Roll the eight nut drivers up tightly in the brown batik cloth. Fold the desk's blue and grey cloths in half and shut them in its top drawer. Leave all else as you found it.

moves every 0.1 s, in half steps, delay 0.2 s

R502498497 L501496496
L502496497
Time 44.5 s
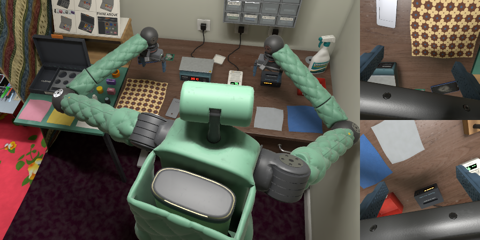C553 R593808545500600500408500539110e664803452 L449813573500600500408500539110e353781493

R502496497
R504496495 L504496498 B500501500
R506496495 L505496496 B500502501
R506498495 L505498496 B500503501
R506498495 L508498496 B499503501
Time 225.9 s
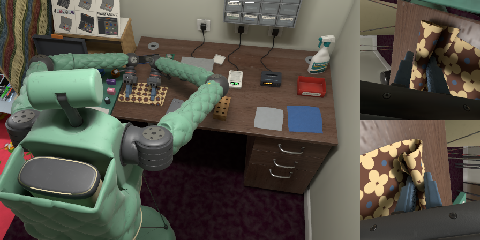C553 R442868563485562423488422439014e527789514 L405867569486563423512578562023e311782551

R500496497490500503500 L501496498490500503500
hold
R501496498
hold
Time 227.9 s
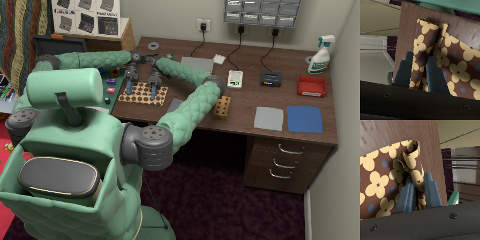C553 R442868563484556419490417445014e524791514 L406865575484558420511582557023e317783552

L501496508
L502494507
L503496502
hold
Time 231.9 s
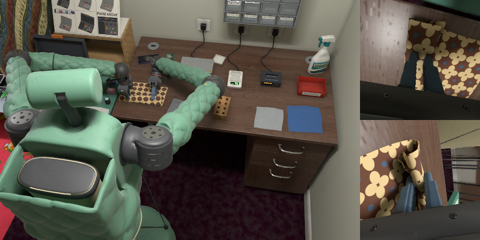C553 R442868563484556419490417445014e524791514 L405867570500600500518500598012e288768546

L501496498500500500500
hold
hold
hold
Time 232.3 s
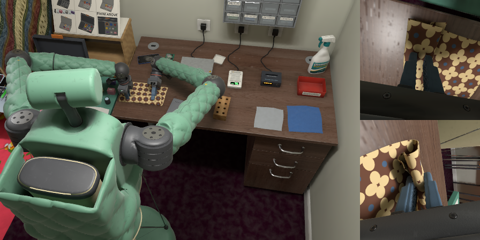C553 R442868563484556419490417445014e524791514 L404867570500600500518500598012e288768546

hold
hold
R501496496500500500506 L502496497
R501494496
hold
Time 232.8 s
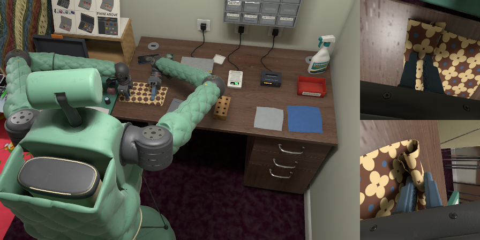C553 R442868563484556419490417445014e524791514 L405867570500600500518500598012e288768546

R502494497
R503494500 L501498498
R502494504
R502496504
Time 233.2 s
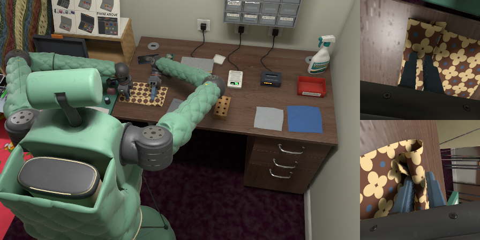C553 R442867563484556419489417445020e524790514 L405867570500600500518500598012e288768546

R502496504
R502496504
R504496505
R502496507
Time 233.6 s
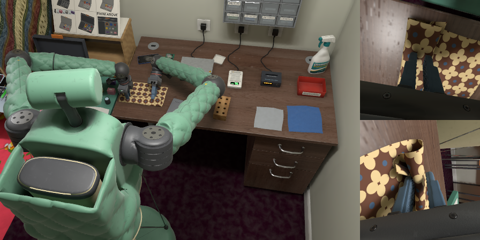C553 R442867564484556419489417445020e523790515 L405867570500600500518500598012e288768546

R503494510503498500500
R503494510
R503494510
R503494510503500500500
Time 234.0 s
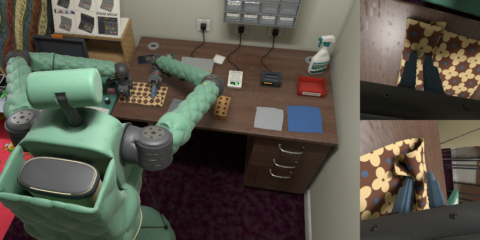C553 R442866566485557419490418444020e522790516 L405867570500600500518500598012e288768546

R503494510
R504496511
R506496509503500500500
R504494508
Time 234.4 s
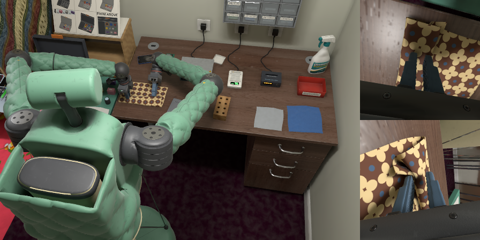C553 R443866569485558420490418443020e521789517 L405867570500600500518500598012e288768546

R502494507
R502496504
hold
hold
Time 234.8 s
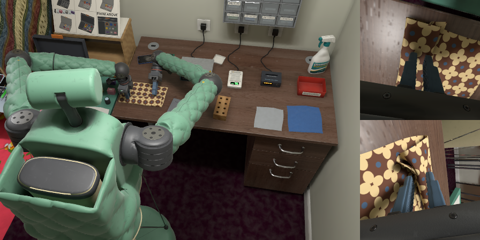C553 R443865571485558420490419442020e520789517 L405867570500600500518500598012e288768546

hold
R501494496510502497492
R501490496518502496500e513482500 L501496496
R502486494522500497500
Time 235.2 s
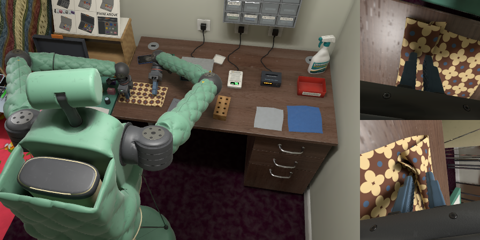C553 R443865571485561422488421440013e521788517 L405867570500600500518500598012e288768546

R500486493522500497500 L501496496
R500488493521500496500 L501496496
R499490492521500496500 L501498496
R497492488525500497500 L499498494
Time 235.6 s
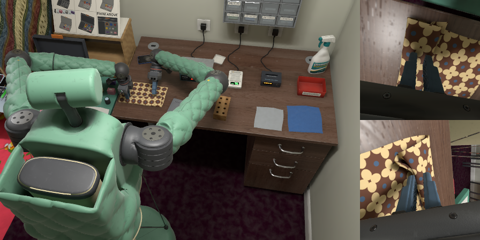C553 R443863570487573433486432428012e528782515 L405866570500600500518500598012e288768546

R498496486529500495500 L500498493
R499496482529500495500e526482489 L502496491
R499498479529500495500e527480488 L500496490
R497500480532500494500 L499498492
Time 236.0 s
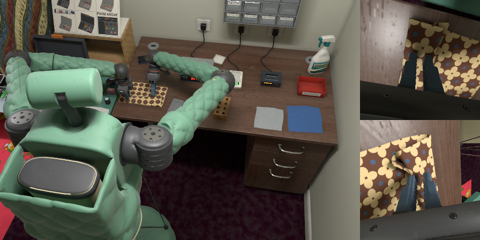C553 R442862568491586450484449416012e536778512 L405866569500600500518500598012e288768546

R496498482529500495500 L499498494
R499500482529500495500 L500498493
R499502482529500495500 L500498493
R497500480529500495500 L500498493
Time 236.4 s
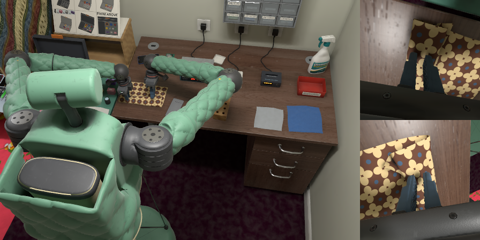C553 R442863563495596474482474405012e543774508 L404867567500600500519500598012e287768546

R499500482529500495500 L499498494
R498504486524500495500 L499500494
R498508489517500498500e501500498
R499508492514500498500 L500502497
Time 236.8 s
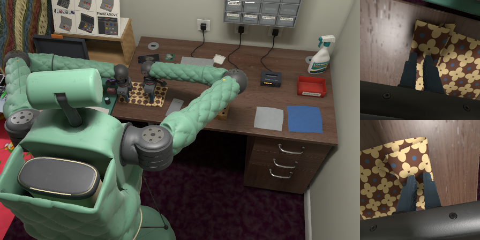C553 R441864560499600492481492402012e547772505 L404867566500600500518500598012e287768546

R500508493512500497500 L501502498
R500510493
R500506497 L501500498
R500504497 L500502497
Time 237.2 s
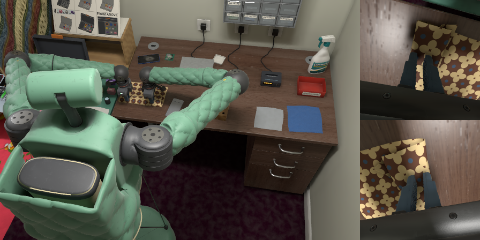C553 R441866559501600500481500402012e548772504 L404868566500600500518500598012e287769546

R500504497
R501504498
R501504498
R500502497 L501498498
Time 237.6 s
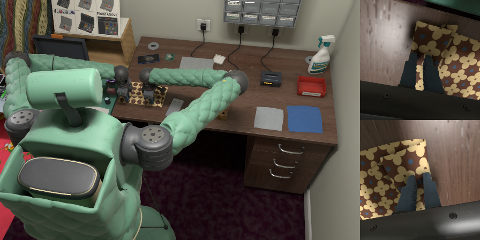C553 R441868559500600500481500402012e548773504 L404868566500600500518500598012e287769546

hold
hold
hold
hold
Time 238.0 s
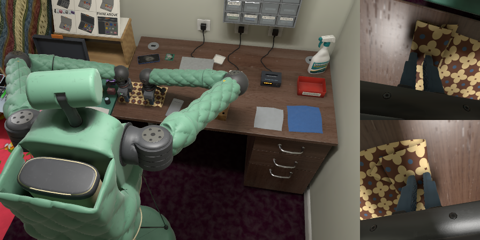C553 R441868559500600500481500402012e548774504 L404868566500600500518500598012e287769546

R501498498
R501500498
L501500498
hold
R501500498
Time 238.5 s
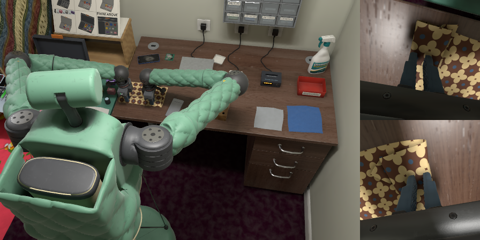C553 R441869559500600500481500402012e548774504 L404869566500600500518500598012e287769546

L500498497
R500500497
L500500497
hold
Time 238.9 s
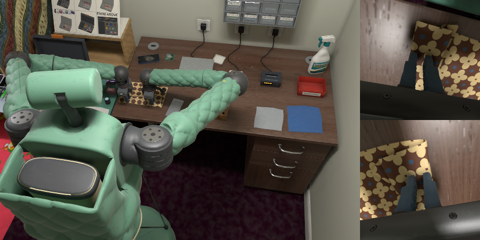C553 R441869559500600500481500402012e547774504 L404869566500600500518500598012e287769546

hold
hold
hold
hold
hold
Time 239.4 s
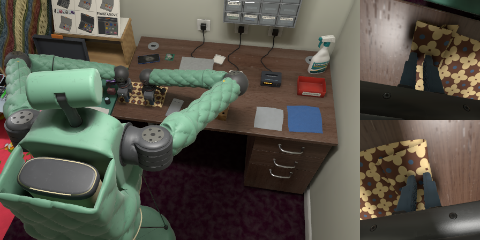C553 R441869559500600500481500402012e547774504 L404869566500600500518500598012e287769546

hold
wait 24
L500500500
R502500501 L500498503
R502500504 L502498504
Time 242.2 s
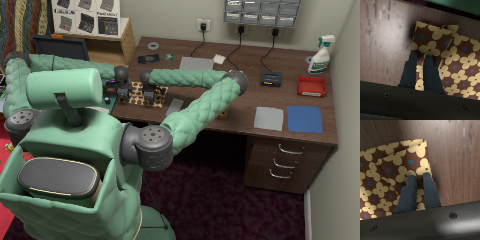C553 R441869559500600500481500402012e547774504 L404869566500600500518500598012e287769546

R501498506 L501500506
R502498507 L501498506
R502500507502500501500 L502498504
R502500504 L502498504
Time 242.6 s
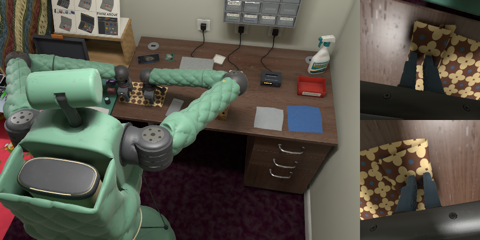C553 R441869561500600500481500402012e547774505 L404869568500600500518500598012e288769546

R502498504 L501498506
R502498507 L502498507
R502500507 L502498507
R502500504 L501500506
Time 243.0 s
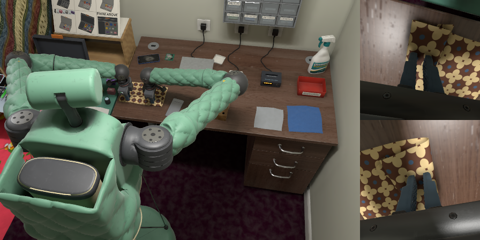C553 R441869562500600501481500402012e547774505 L405869569500600500519500598012e288770546

R502498504 L501500506
R502500504 L501500506
R502500507 L501500506
R502498507 L501500506
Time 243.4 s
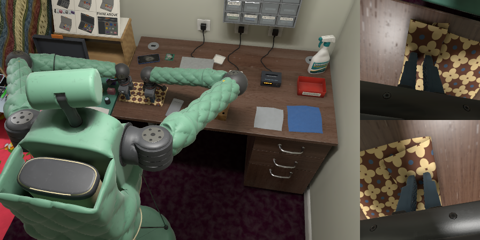C553 R442869564500600501482501402012e547774505 L405869571500600500518500598012e289769546

R502500504 L501500506
R502500504 L502498504
R502500504 L502498504
R501500506 L501500506
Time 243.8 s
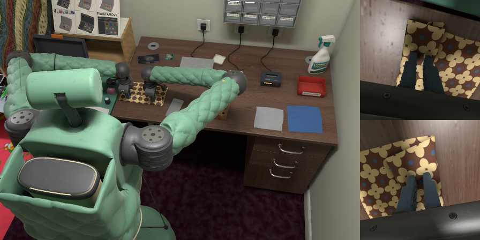C553 R442869565500600501481501402012e546774505 L405868573500600500518500598012e289769546

R501498506 L501500506
R502500504 L501498506
R502500504 L501500506
R502500504 L502500504
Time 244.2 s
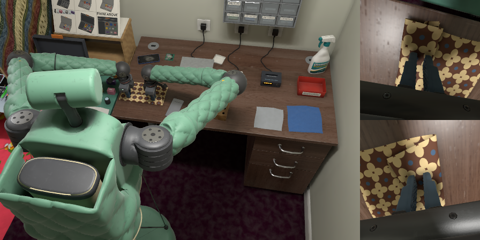C553 R442869567500600501481501402012e546774506 L405868574500600500518500598012e290769547

hold
R501500498
hold
hold
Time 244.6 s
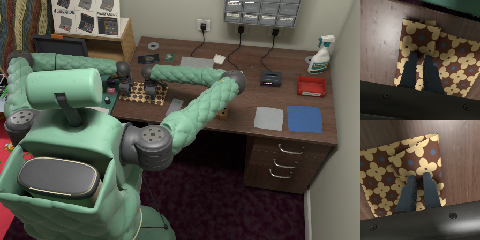C553 R443869568500600501482501402012e546774506 L405869575500600500518500598012e290769547

L501498498
R502500501 L502498501
R502500504 L502500504
R501500506 L502500504
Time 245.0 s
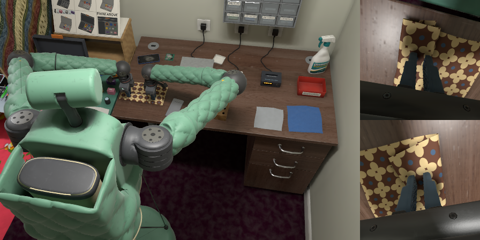C553 R443869568500600501482501402012e546774506 L405869576500600500518500598012e290769547

R501500506 L502498504
R501498506 L504498505
R502498504 L502498507
R502500504 L501498506
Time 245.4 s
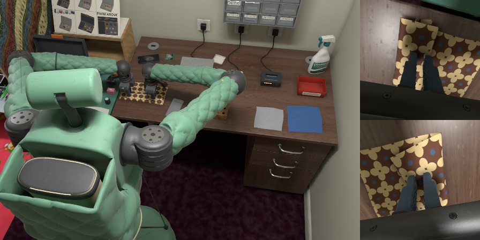C553 R443869570500600501481501402012e545774506 L406869577500600500519500598012e291770547

R501500506 L502498504
R501498506 L504500505
R501498506 L504498505
R502500507 L501498506
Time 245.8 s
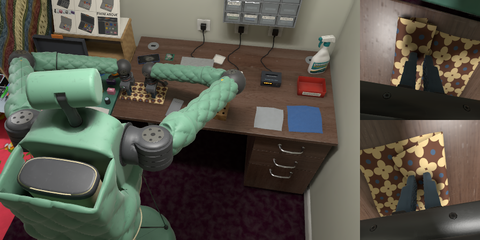C553 R443869571500600501481500402012e545774507 L406869579500600500519500598012e292770547

R502500507 L501498506
R501498506 L501498506
R502498504 L502498507
R502498504 L504498505
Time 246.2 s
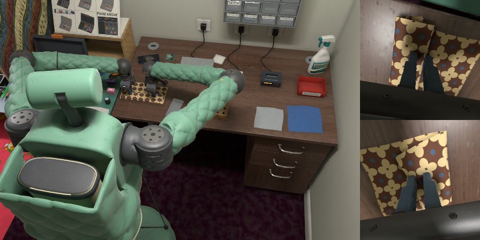C553 R443869573500600500482500402012e544774507 L407869581500600500518500598012e292770548

R501498506 L502498504
R501498506 L501498506
R501498506 L502498507503500500500
R502500507 L504498505
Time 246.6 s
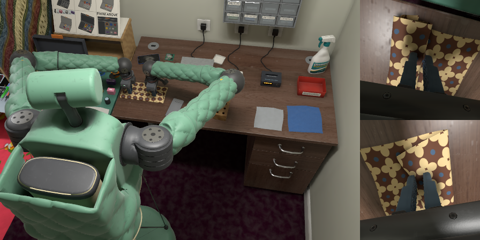C553 R444869575500600500482500402012e544774507 L407869582500600500519500598012e293770548

R504500505 L502498504
R502498501499500502500
hold
hold
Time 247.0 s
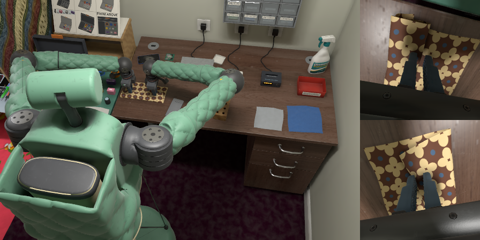C553 R444869576499600500482500402012e543774508 L407869583500600501519499598012e293770548

R501498498501500498500
R501496498 L501494498
R500492497 L501492498499500502500
R501490496 L500490497
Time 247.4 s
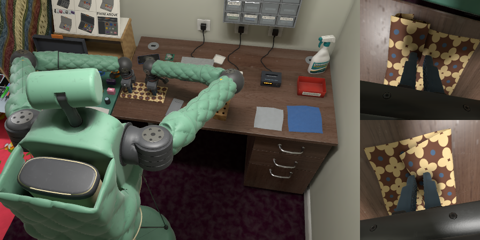C553 R444869576500600500482500402012e543774508 L407868583500600501518499598012e293770548

R502490494501500498500 L499490494
R500490490 L500492490
R497492488 L500492487
R498494486 L498494486
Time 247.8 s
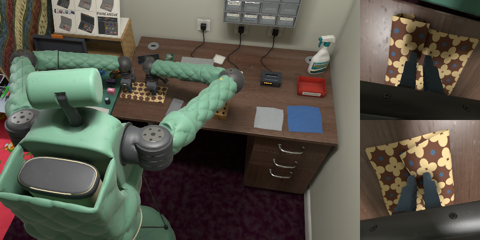C553 R444867575501600500482500402012e544773508 L407867582499600500518500598012e293769548

R498494483 L496494485
R496494482 L498494483
R496494482 L498494483
R498496483 L499496484
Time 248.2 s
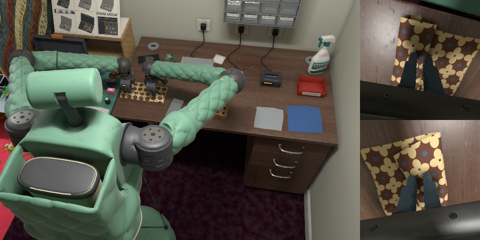C553 R443866572501600500481501402012e545773507 L407866580499600500519500598012e292769548

R499498484 L498498486
R498500489 L498500489
R497502490 L498502489
R499504492 L499502492
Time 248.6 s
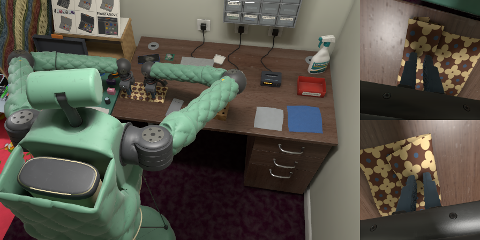C553 R443866569501600500482501402012e546773506 L406866577499600500518500598012e290769547

R500504493 L499504494
R499504494 L500504493
R499504494 L500504493
hold
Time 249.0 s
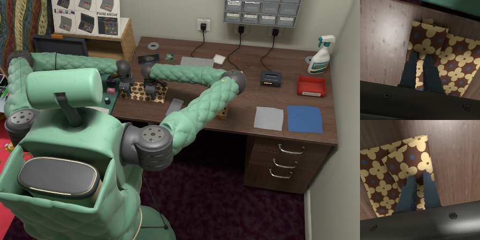C553 R443868568501600500482501402012e546774506 L406868576499600500518500598012e290770547

hold
hold
R500498497
L501498498
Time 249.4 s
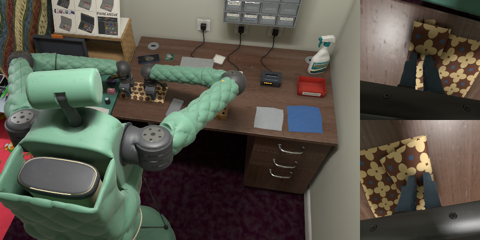C553 R442868568501600500482500402012e546775506 L406868575499600500518500598012e290770547

R500500497
R501500498 L501500498
R501500498
hold
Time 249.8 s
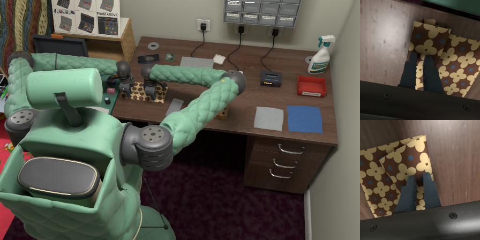C553 R442869568501600500482501402012e546775506 L406869575499600500518500598012e290770547

hold
hold
R500500500 L500498500
R500500503 L500500503
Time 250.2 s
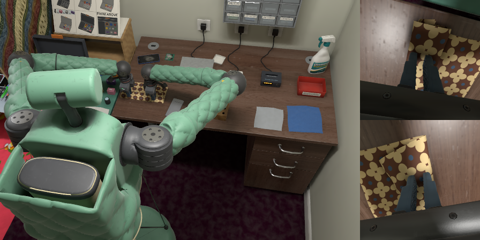C553 R442869568501600500482501402012e546775506 L406869575499600500518500598012e290771547

R502498504 L501498506
R502498507 L502498507
R502500507 L502500507
R502500507 L502498507
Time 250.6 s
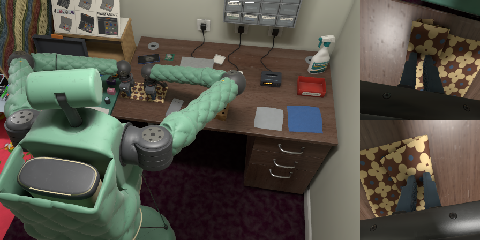C553 R443869569501600500482501402012e545775506 L406869577499600500519500598012e291771547

R502498507 L502498507
R502498507 L502498507
R502500507 L501498506
R501500506 L501498506
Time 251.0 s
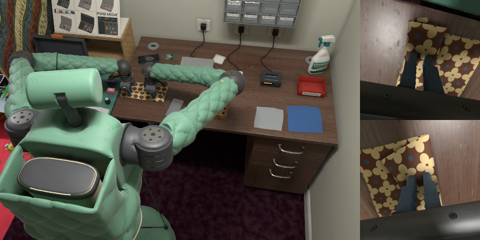C553 R443869571501600500481500402012e545775506 L406868579499600500519500598012e292771547

R502498504 L502498507
R504498505 L502500507
R504500508 L501498506
R502500507 L501498506
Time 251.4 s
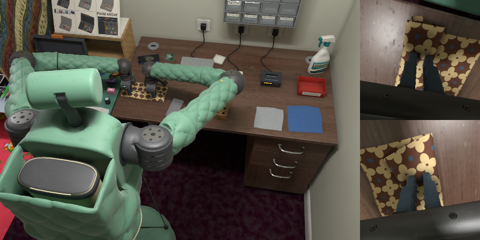C553 R443869573501600500482500402012e544775507 L407869580499600500518500598012e292771547

R502498504 L502498507
R504500505 L504498505
R502500507 L502498504
R502498507 L501498506
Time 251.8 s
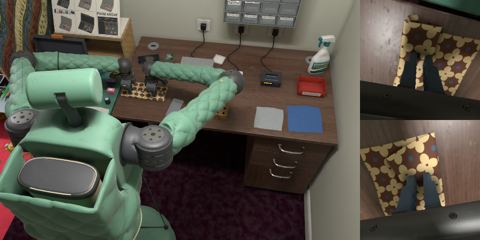C553 R444869574501600500482500402012e544775507 L407869582499600500519500598012e293771548

R504498505 L502498507
R504500505 L502498507
R501500506 L502498507
R501498506 L502498507500500497500
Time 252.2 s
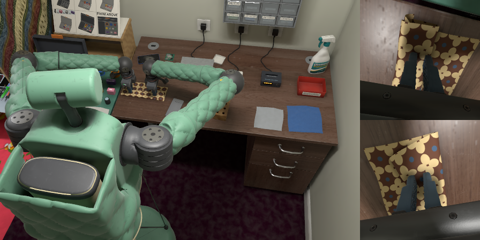C553 R444869576501600500482500402012e543775507 L407869584499600500518500598012e294771548

R502498504 L504500505
R501498506 L501498506
R502498507 L501498506
R502498507499500502500 L502498507
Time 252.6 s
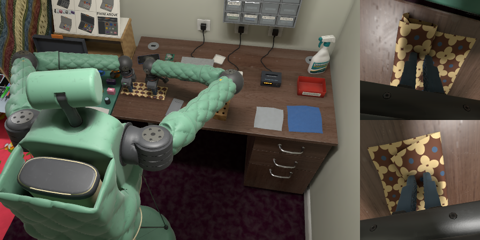C553 R444869578501600500482500402012e543775508 L408869586501600499519500598012e294771548

R502500507 L504498505
R502500507 L504498505
R501498506 L502498507
R501498506 L502498507
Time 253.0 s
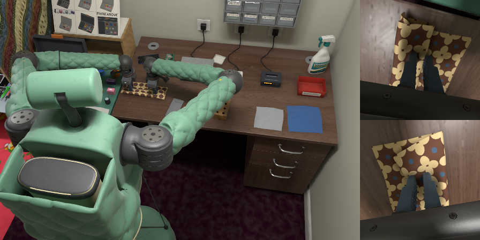C553 R445869580500600499482499402012e542775508 L408869587501600500518500598012e295771548

R502498507 L504498505
R502498507 L501498506
R501498506 L501498506
R501498506 L502498507
